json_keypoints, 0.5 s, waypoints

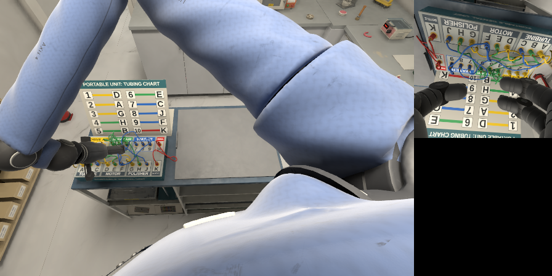R 597 166 244, 48 -15 -86, 32 95 1, 45, tips 0 -34 159, 15 33 160, -15 33 160. Base. Head -25 58. Camera 120 -30 906, 47 -22 -85, -43 -90 0
{"arm": {"points": [539.8, 184.0, 347.7, 587.0, 134.9, 243.8, 607.4, 196.2, 244.2], "thumb": [0.0, -34.5, 159.0], "index": [15.2, 32.7, 160.3], "middle": [-15.2, 32.6, 160.4]}, "base": [0.0, 0.0, 0.000], "head": [-0.441, 1.017]}

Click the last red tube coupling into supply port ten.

{"arm": {"points": [528.3, 228.6, 351.3, 574.8, 169.5, 252.5, 602.1, 227.4, 251.4], "index": [15.2, 33.0, 160.2]}, "base": [0.1, 0.0, 0.000], "head": [-0.439, 1.017]}
